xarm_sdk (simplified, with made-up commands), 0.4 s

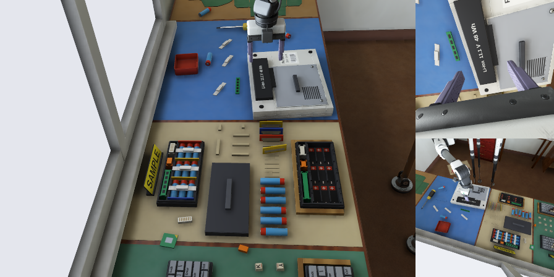R 778 52 897, 0 0 -100, -100 -7 0, 82. Base. Camera 813 1228 1679, 11 -71 -69, -99 -7 -8
arm.set_servo_cartesian([778.2, 52.4, 896.5, -179.9, 0.1, -85.9])
arm.set_gripper_position(634)
base.move(0.0, 0.0, 0.0)

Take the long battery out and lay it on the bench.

arm.set_servo_cartesian([781.0, 37.6, 832.3, -180.0, 0.1, -86.0])
base.move(-0.1, 0.0, 0.0)
